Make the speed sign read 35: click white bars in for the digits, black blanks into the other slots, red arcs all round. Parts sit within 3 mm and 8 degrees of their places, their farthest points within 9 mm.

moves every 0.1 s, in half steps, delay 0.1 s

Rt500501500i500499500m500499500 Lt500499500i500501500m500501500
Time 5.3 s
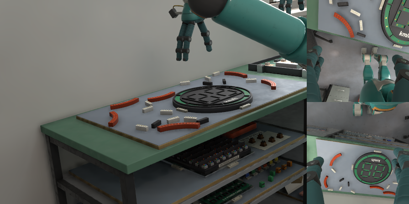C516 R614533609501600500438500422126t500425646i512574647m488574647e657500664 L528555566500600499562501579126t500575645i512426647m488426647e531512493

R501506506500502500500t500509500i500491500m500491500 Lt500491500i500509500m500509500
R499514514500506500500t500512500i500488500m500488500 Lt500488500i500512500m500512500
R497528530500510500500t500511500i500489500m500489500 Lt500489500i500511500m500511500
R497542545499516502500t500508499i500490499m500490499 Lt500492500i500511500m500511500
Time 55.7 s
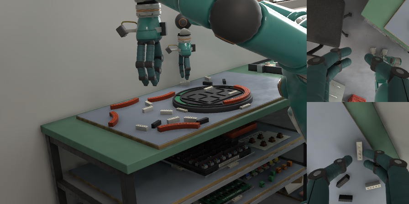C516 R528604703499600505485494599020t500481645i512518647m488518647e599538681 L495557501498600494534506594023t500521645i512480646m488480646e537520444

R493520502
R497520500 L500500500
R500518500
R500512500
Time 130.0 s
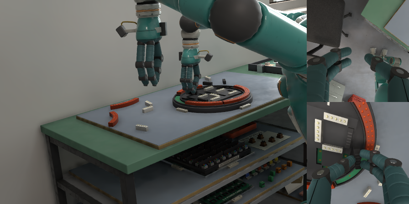C516 R527597618496600495441494420007t500487645i512511646m488511646e583539672 L495558501498600494534506594023t500521645i512480646m488480646e537520444

R498508540500532500500
R498510533500528500500
R498508523500522500500
R498508513500514500500
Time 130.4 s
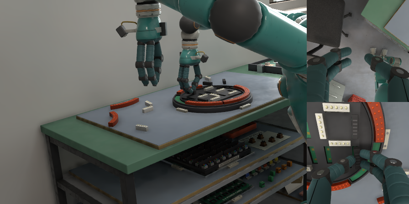C516 R526599625495600496425494434007t500487645i512511646m488511646e587539675 L495558501498600495534506594023t500521645i512480646m488480646e537520444

R499506504500506500500
hold
R500500500
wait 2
R500510500501502498500
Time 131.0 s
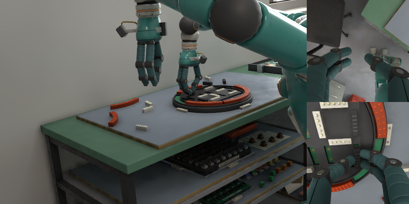C516 R526600626495600496424494436007t500487645i512511646m488511646e587540675 L495558501498600494534506594023t500521645i512480646m488480646e537520444

R500520500502504497500
R500520500
R500514500
R502510501
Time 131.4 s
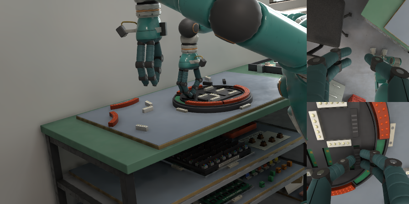C516 R526603626497600497422496437007t500487645i512511646m488511646e586541675 L495558501498600494534506594023t500521645i512480646m488480646e537520444

R502508501
R499506502
R499504502
hold
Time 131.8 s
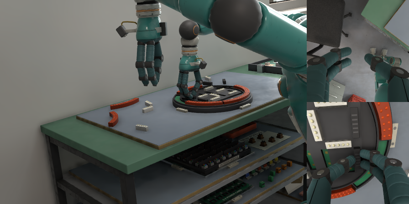C516 R526604626497600497422496437007t500487645i512511646m488511646e586542675 L495557501498600494534506594023t500521645i512480646m488480646e537519444

hold
Rt500507497i500494498m500495498
Rt500499500i500499500m500499500
R500500500t500498500i500501500m500501500
Rt500497500i500503500m500502500
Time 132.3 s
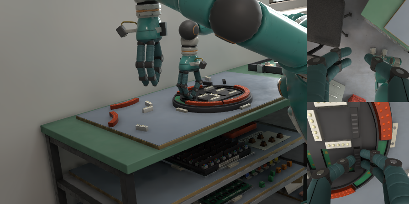C516 R526604626497600497422496437009t500486645i512512647m488513646e586542675 L495558501498600494534506594023t500521645i512480646m488480646e537520444

Rt500497500i500503500m500503500
hold
Rt500498500
Rt500498500
R500494500502500497500
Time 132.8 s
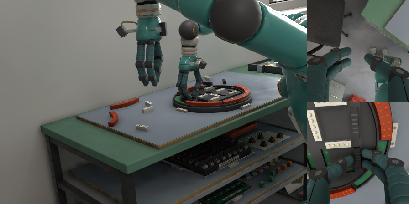C516 R526604626497600497422496437014t500484645i512515647m488515646e586542675 L495558501498600494534506594023t500521645i512480646m488480646e537520444

R500482500505500494500
R503476502507498490500i500502500m500501500
R513480509511498488500t500500501
R516490512511498488500m500501500
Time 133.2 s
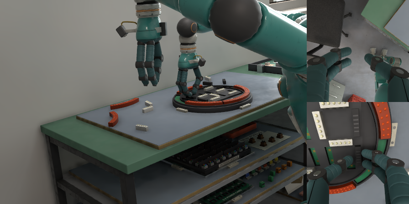C516 R527601627502600502423503437016t500482645i512516647m488516647e584540673 L495558501498600494534506594023t500521645i512480646m488480646e537520444

R513502509507500490500t500500501m500501500
R508512506505500494500m500501500
R503516502
R502516501
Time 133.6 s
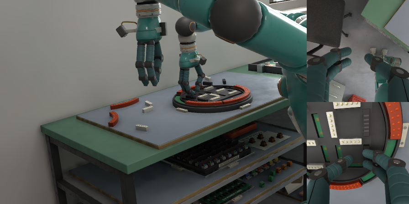C516 R530601629508599507423510437017t500482646i512517647m488517647e583540672 L495558501498600494534506594023t500521645i512480646m488480646e537519444

R502522501i500501500
R502528501i500502501m500502501
R503536502i500504502
R505536504m500505503e499510502
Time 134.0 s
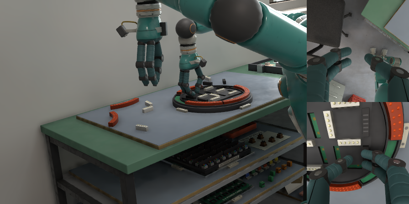C516 R529603628506600507423509436014t500482646i512513644m488513644e582541672 L496557501498600495534506594023t500521645i512480646m488480646e537519444

Rt500499500i500508504m500507504e497504500
R507532508i500510505m500509505
Ri500511506m500510506
Ri500512506m500511506
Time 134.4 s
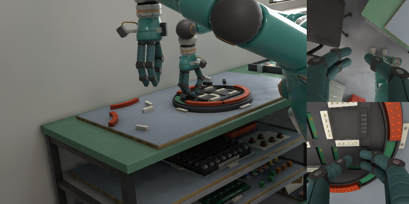C516 R529603628506600506423508436013t500481646i512512643m488512643e583540672 L496558500498600495534506594023t500521645i512480646m488480646e537520444

R507520508t500499500i500515506m500513506
R507498508i500516506m500514506
R492484507501502496500i500516505m500514505
R468478506500504500500m500512504
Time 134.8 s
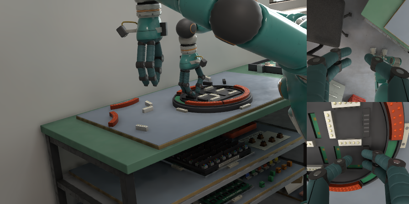C516 R530601629507600507423510437023t500481646i512520648m488520648e583539672 L495558501498600494534506594023t500521645i512480646m488480646e536520445

R444478506498508503500i500501500m500501500
R424486509495510506500i500493498m500494498
R412494512494512508500i500491498m500492497
R408502514493514510500i500493498e456508465
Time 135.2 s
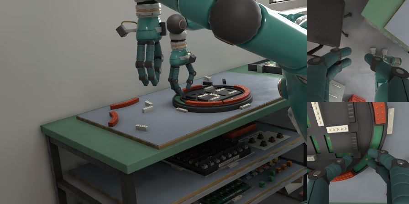C516 R519598630505600504420507440027t500480646i512525649m488525649e578539668 L495557501498600494534506594023t500521645i512480646m488480646e537520444

R407506511493514510500e457506461
R409510512493512510500m500498499
R417514511496510509500
R433520510497510508500
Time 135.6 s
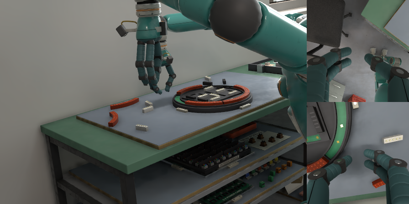C516 R496599633499600498414498449021t500480646i512519647m488519647e566543657 L495557501498600494534506594023t500521645i512480646m488480646e537519444

R452518507498508506500
R472516504499504504500
R487512501
R496506499
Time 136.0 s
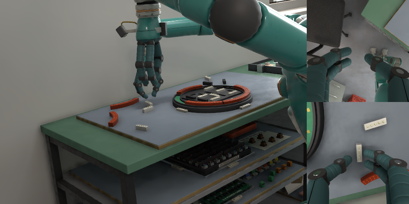C516 R487603634496600497412495453021t500480646i512519647m488518647e562546652 L495558501498600494534506594023t500521645i512480646m488480646e537519444

hold
hold
R500512500
R502526501
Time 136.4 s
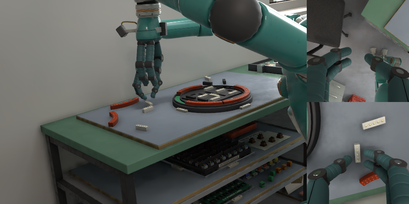C516 R487604634495600497412494453021t500480646i512519647m488518647e562546653 L495557501498600495534506594023t500521645i512480646m488480646e537519444

R500532500
R500526500
R501514498
hold
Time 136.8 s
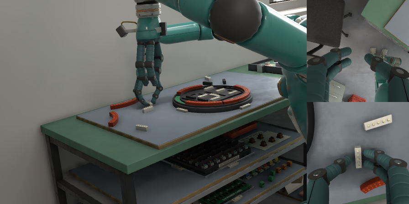C516 R487609634495600497412495453021t500480646i512519647m488518647e562549653 L495558501498600494534506594023t500521645i512480646m488480646e537519444

R500500500
hold
Rt500505500i500495500m500496500
Rt500506500i500494500m500495500
Rt500506500i500494500m500495500
Rt500506500i500494500m500495500
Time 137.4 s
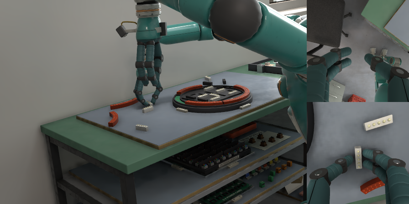C516 R487609634495600497412495453013t500485646i512515647m488515647e562549653 L495558501498600494534506594023t500521645i512480646m488480646e537519444

Rt500506500i500494500m500495500
Rt500502499i500498499m500499500
Rt500507496i500494497m500495498
Rt500513493i500489495m500490496
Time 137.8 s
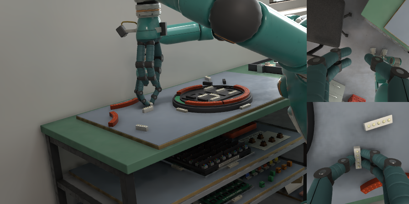C516 R487609634495600497412494453009t500487646i512512648m488513647e562549653 L495558501498600494534506594023t500521645i512480646m488480646e537519444

R500500500t500517492i500487494m500488494
R502492501
R506480502m500488495
R520466503i500487495
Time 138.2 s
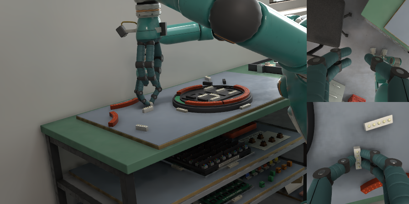C516 R487608634495600497412495453007t500488645i512511647m488512646e563548654 L495558501498600494534506594023t500521645i512480646m488480646e537519444

R538458506500498500500e529472534
R563458509499492502500e548466553
R586464511500490500500
R599472514500490500500
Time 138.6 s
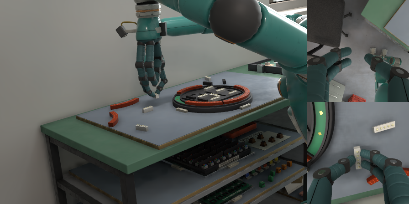C516 R498600636495600497414494450007t500488645i512512647m488512646e573542664 L495557501498600495534506594023t500521645i512480646m488480646e537519444

R603484512500490500500
R603492512500490500500
R605498513500488497500
R605502513500488497500e583486539
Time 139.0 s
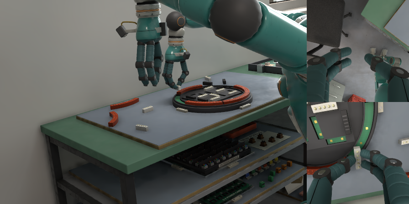C516 R520596639494600497418494444007t500488645i512511647m488512646e591539677 L495558501498600495534506594023t500521645i512480646m488480646e537519444

R601508512501490498500e587484534
R586510511500492500500
R567512510498492499500
R545512506
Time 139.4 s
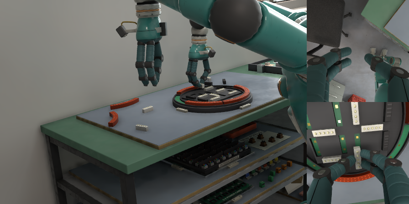C516 R540598641495600496422494438007t500488645i512511647m488512646e608537683 L495557501498600495534506594023t500521645i512480646m488480646e537520444

R525512503
R509508502501498498500
hold
hold
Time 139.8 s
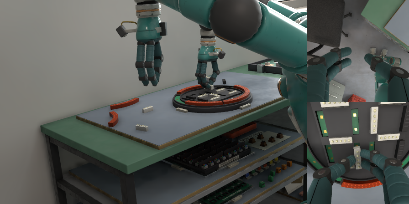C516 R545600642496600496423494436007t500488645i512511647m488512646e610537684 L495557501498600495534506594023t500521645i512480646m488480646e537520444

hold
R501510498497504498500
R501518496495506496500
R500518497497506498500
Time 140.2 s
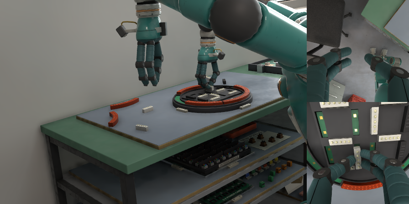C516 R545602641497600495422494438007t500488645i512511647m488512646e610538684 L495558501498600494534506594023t500521645i512480646m488480646e537520444

R500512500
R500510500
R500510500
hold
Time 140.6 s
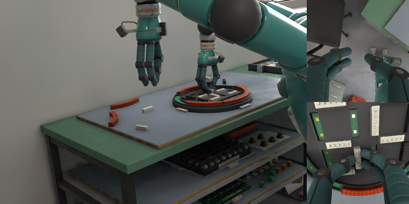C516 R545604641497600494421494439006t500488645i512512647m488512646e609539684 L495557501498600494534506594023t500521645i512480646m488480646e537520444

hold
Rt500508497i500493498m500494498
R500502500t500499500i500499500m500499500
Rt500498500i500501500m500501500
Rt500497500i500502500m500503500
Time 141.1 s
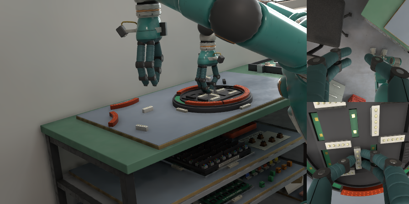C516 R545604641497600494421494439008t500487645i512513647m488513647e609539684 L495558501498600494534506594023t500521645i512480646m488480646e537520444

Rt500496500i500504499m500504499
hold
Rt500496501
Rt500496501m500500501
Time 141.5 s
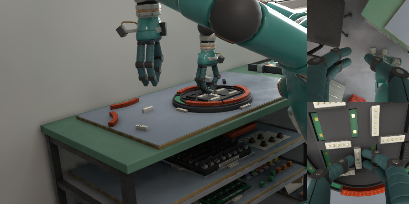C516 R545604641497600494421494439014t500485645i512516647m488517646e609539684 L495558501498600494534506594023t500521645i512480646m488480646e537520444

R500494500501498498500t500496501m500499500
R500482500506498495500t500496501m500499500
R503476502512498491500i500501500
R512478507514496488500
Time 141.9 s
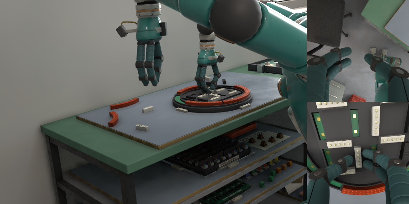C516 R545603641499600496421497438018t500482645i512517647m488517646e608538684 L495558501498600494534506594023t500521645i512480646m488480646e537520444

R517488510514496488500t500501500m500501500
R513500509510498490500t500501500
R506508505505498494500
R503512502
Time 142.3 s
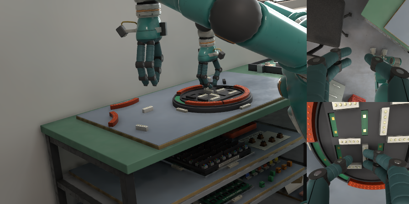C516 R548600643508600506423510437018t500482645i512517647m488517646e605538683 L495557501498600494534506594023t500521645i512480646m488480646e537520444

R502516501t500499500
R500520500
R500526500m500502501
R503532502m500503502
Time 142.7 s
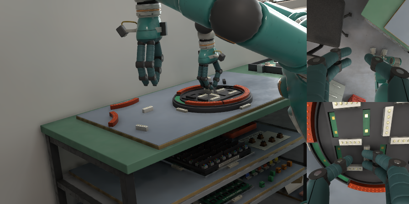C516 R548602643507600506423509436015t500481645i512514644m488514644e604538683 L496557501498600495534506594023t500521645i512480646m488480646e537519444

R505534504i500506504m500505504
Ri500508505m500507505
Ri500510506m500509506
Ri500512506m500511506
